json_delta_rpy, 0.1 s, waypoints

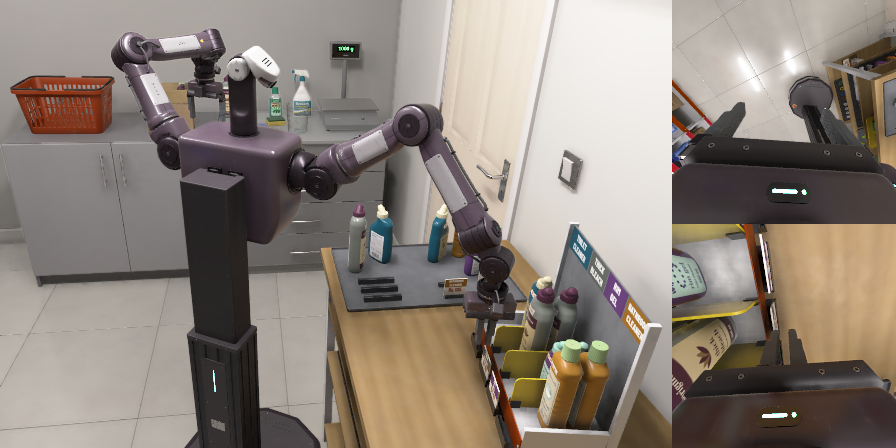R -51 -695 132, 0 -1 -100, -32 95 -1, 13. L 415 357 413, 0 0 -100, 0 -100 0, 110. Base. Camera -1162 -723 959, 83 31 -45, 37 -93 3

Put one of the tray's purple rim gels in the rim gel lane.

{"right": {"position": {"x": 29.3, "y": 7.8, "z": 4.0}, "rotation": {"roll": 0.8, "pitch": 0.5, "yaw": 1.0}}, "left": {"position": {"x": -0.7, "y": -0.2, "z": 0.3}, "rotation": {"roll": -0.1, "pitch": 0.0, "yaw": 0.0}}, "base": {"forward": -0.7, "left": 0.2, "turn_left": 0.0}}
